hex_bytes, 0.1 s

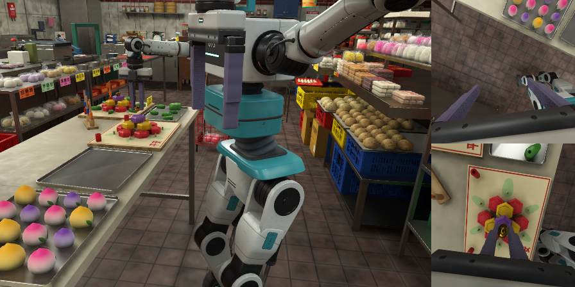R -327 340 1399, 0 100 0, 99 0 -13, 25. L -2 144 576, 0 100 0, -42 0 91, 128. Base. Camera 467, 1 34 94, 100 -2 0

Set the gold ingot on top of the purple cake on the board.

806802847800800800D63800800800800800800000800800800
